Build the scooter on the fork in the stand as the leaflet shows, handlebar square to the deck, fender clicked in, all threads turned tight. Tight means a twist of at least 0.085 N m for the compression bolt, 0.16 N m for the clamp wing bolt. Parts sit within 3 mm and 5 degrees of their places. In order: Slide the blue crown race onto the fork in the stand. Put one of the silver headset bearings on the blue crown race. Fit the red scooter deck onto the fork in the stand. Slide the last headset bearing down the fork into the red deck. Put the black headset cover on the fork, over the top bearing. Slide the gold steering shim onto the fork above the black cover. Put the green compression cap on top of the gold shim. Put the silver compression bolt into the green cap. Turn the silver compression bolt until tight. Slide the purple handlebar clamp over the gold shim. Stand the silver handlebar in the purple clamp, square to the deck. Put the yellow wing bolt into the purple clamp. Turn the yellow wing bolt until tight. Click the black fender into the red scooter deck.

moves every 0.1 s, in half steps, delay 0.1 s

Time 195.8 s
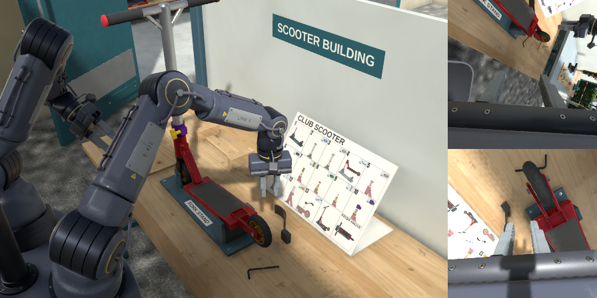C533 R527702497500600501400500491024e469604462 L416671521570563468555423470054e402582488

L464478463503534514500
L474484472502524510500
L483488481502516507500
L491494492
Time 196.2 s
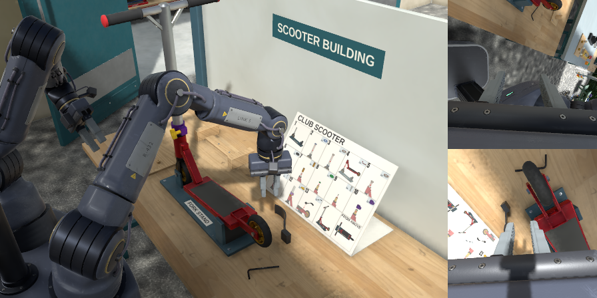C533 R527702497500600501400500491024e469604462 L409667514555570455554429455054e400580481

hold
hold
hold
B501496504
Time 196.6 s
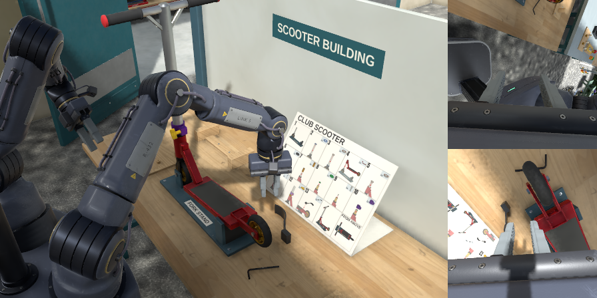C533 R527702497500600501400500491024e469604462 L408666513553571453554430453054e400579480

B502485516
B505469533
L504498493 B508456547
B510447556
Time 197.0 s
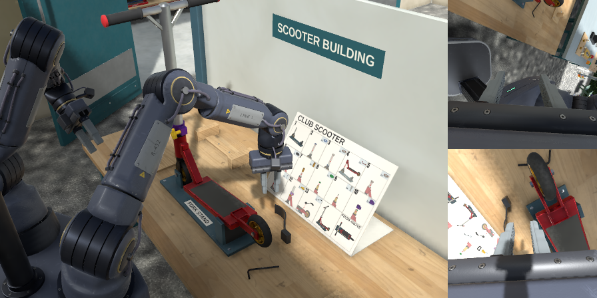C533 R529702502500600500401500484024e472604462 L409666510556571457556429457054e403579478

B511445558
B509451552
B507462542
B504476527
